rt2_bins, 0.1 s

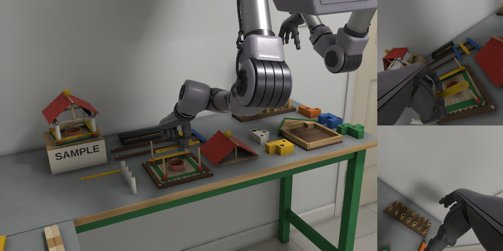R 511 -259 317, 0 0 -100, 100 0 0, 96, tips 15 -12 123, 26 105 124, 5 106 125, -16 106 122, -40 102 103. L 225 346 112, 0 1 -100, -97 -24 0, 5, tips 15 -31 109, 22 -57 110, 5 -45 65, -12 -42 57, -28 -39 52. Base. Camera -826 727 628, 86 -34 -37, -39 -92 -5

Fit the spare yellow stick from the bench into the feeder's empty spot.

0 128 128 128 128 128 128 0 128 128 128 128 128 128 128 128 128 128 128 128 128 128 128 128 126 125 128 129 124 255 128 128 128 128 128 128 128 128 128 128 128 128 128 128 128 128 128 128
